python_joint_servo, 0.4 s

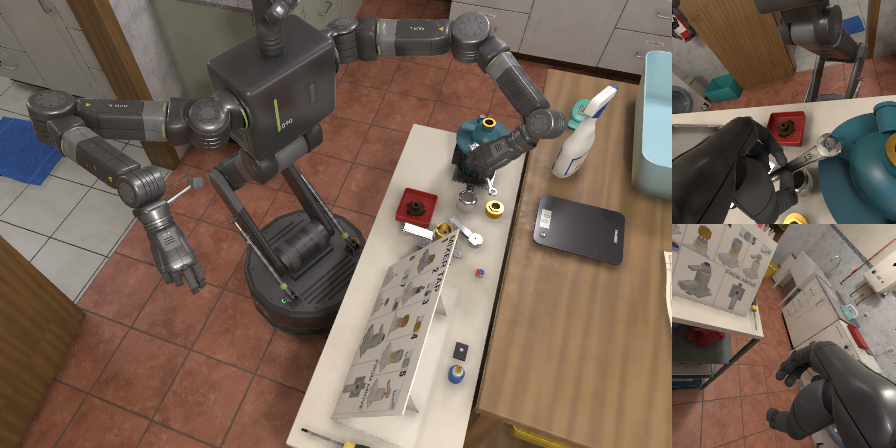R joints 73 131 -65 139 82 -48 28, 263 -470 1046, 10 -11 -99, 98 -16 12, 35, tips 15 22 125, 24 72 126, 6 72 125, -10 40 66, -21 39 60. L joints 102 39 -113 60 136 -99 -101, 475 291 953, -17 15 -97, 54 84 4, 2, tips 18 -33 107, 19 -56 110, 7 -45 63, -10 -43 56, -22 -42 51. Torso joints 284. Base. Camera 876 -569 1976, -44 37 -82, 69 72 -4
right.servo_j([1.269, 2.288, -1.131, 2.426, 1.424, -0.837, 0.495])
right.gripper.move(0.035)
right.move_thumb(0.015, 0.022, 0.125)
right.move_index(0.024, 0.072, 0.126)
right.move_middle(0.006, 0.072, 0.125)
right.move_ring(-0.010, 0.040, 0.066)
right.move_little(-0.021, 0.039, 0.060)
left.servo_j([1.776, 0.684, -1.969, 1.051, 2.369, -1.727, -1.754])
left.gripper.move(0.002)
left.move_thumb(0.018, -0.033, 0.107)
left.move_index(0.019, -0.056, 0.110)
left.move_middle(0.007, -0.045, 0.063)
left.move_ring(-0.010, -0.043, 0.056)
left.move_little(-0.022, -0.042, 0.051)
torso.move(0.284)
base.move(0.000, 0.000, 0.000)

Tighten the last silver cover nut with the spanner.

right.servo_j([1.271, 2.292, -1.127, 2.425, 1.433, -0.838, 0.488])
right.gripper.move(0.036)
right.move_thumb(0.015, 0.021, 0.125)
right.move_middle(0.006, 0.071, 0.125)
left.servo_j([1.791, 0.644, -1.965, 1.144, 2.299, -1.798, -1.902])
left.gripper.move(0.000)
left.move_thumb(0.020, -0.042, 0.102)
left.move_index(0.020, -0.050, 0.106)
left.move_middle(0.007, -0.044, 0.063)
left.move_little(-0.021, -0.042, 0.051)
torso.move(0.283)
